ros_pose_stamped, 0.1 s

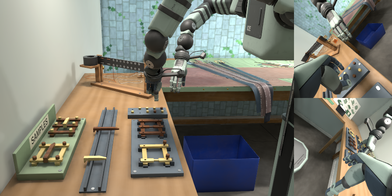R 328 -208 68, -1 0 -100, 36 93 -1, 81, tips 13 -10 103, 18 89 104, 3 90 105, -11 90 102. L 433 -48 67, 0 0 -100, -9 100 0, 7, tips 15 -26 90, 15 -54 92, 5 -37 62, -8 -34 56. Base. Camera 440 859 399, 3 -94 -34, -100 -3 1
right_pose: {position: {x: 0.3280, y: -0.2081, z: 0.0678}, orientation: {x: -0.181, y: -0.983, z: 0.002, w: 0.006}}
right_gripper: {position: 0.0806}
right_thumb: {thumb_x: 0.0125, thumb_y: -0.0104, thumb_z: 0.1033}
right_index: {index_x: 0.0177, index_y: 0.0890, index_z: 0.1043}
right_middle: {middle_x: 0.0033, middle_y: 0.0896, middle_z: 0.1053}
right_ring: {ring_x: -0.0105, ring_y: 0.0899, ring_z: 0.1022}
left_pose: {position: {x: 0.4334, y: -0.0477, z: 0.0669}, orientation: {x: 0.044, y: -0.999, z: 0.001, w: 0.001}}
left_gripper: {position: 0.0072}
left_thumb: {thumb_x: 0.0147, thumb_y: -0.0255, thumb_z: 0.0901}
left_index: {index_x: 0.0146, index_y: -0.0540, index_z: 0.0918}
left_middle: {middle_x: 0.0054, middle_y: -0.0365, middle_z: 0.0621}
left_ring: {ring_x: -0.0081, ring_y: -0.0338, ring_z: 0.0556}
base: {forward: 0.0000, left: 0.0000, turn_left: 0.000}

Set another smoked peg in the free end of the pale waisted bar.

right_pose: {position: {x: 0.3279, y: -0.2080, z: 0.0677}, orientation: {x: -0.181, y: -0.983, z: 0.002, w: 0.006}}
left_pose: {position: {x: 0.4334, y: -0.0477, z: 0.0666}, orientation: {x: 0.045, y: -0.999, z: 0.000, w: 0.002}}
left_gripper: {position: 0.0078}
left_thumb: {thumb_x: 0.0147, thumb_y: -0.0245, thumb_z: 0.0910}
left_index: {index_x: 0.0146, index_y: -0.0540, index_z: 0.0928}
left_middle: {middle_x: 0.0054, middle_y: -0.0366, middle_z: 0.0617}
left_ring: {ring_x: -0.0081, ring_y: -0.0338, ring_z: 0.0553}
